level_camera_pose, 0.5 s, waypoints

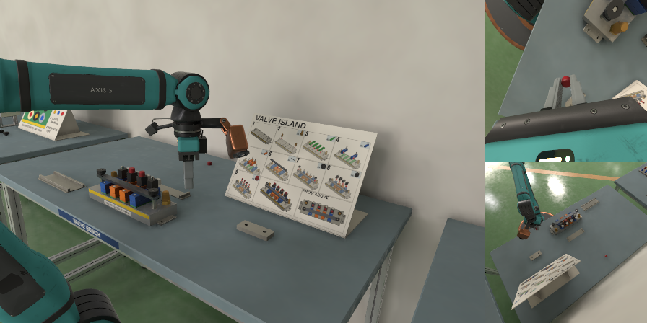R -123 316 793, 1 100 -1, -20 1 98, 17. Camera 469, 1 31 95, 100 -4 0
R469579448501600499480501598017

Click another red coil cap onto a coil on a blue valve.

R443579478500600500428500569008
